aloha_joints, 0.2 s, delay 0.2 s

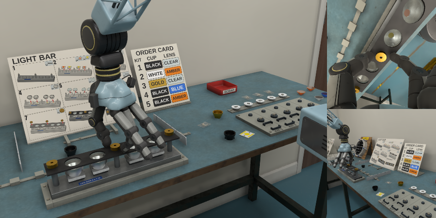R joints -83 48 -40 100 41 48 164, 459 558 906, 0 0 -100, -78 -63 0, 38, tips 0 -31 176, 30 124 157, 0 29 178, -30 124 157. Torso joints 521. Base. Camera -289 663 1308, 88 -28 -39, -32 -95 -4
[-1.448, 0.844, -0.706, 1.740, 0.717, 0.830, 2.866, 0.25, 0.000, -0.031, 0.176, 0.030, 0.124, 0.157, 0.000, 0.029, 0.178, -0.030, 0.124, 0.157, 0.521, 0.000, 0.000, 0.000]

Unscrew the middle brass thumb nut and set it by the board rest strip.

[-1.448, 0.847, -0.702, 1.737, 0.717, 0.829, 2.862, 0.08, 0.000, -0.023, 0.176, 0.030, 0.125, 0.157, 0.000, 0.021, 0.178, -0.030, 0.125, 0.157, 0.521, 0.000, 0.000, 0.000]
